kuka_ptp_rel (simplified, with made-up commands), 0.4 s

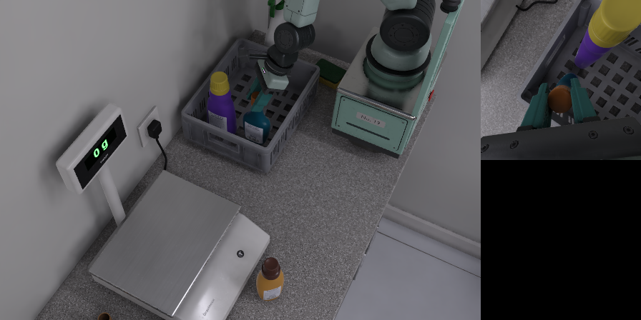R joints -10 27 39 144 -123 19 -61, 274 232 198, 30 28 -91, 68 -73 0, 30. Camera -171 1100 1334, 28 -50 -82, -88 -48 -1

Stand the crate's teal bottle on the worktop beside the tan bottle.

PTP_REL {A1 -6.84, A2 -8.67, A3 -8.31, A4 -0.60, A5 15.10, A6 -8.77, A7 -12.84}
GRIP(0.2)
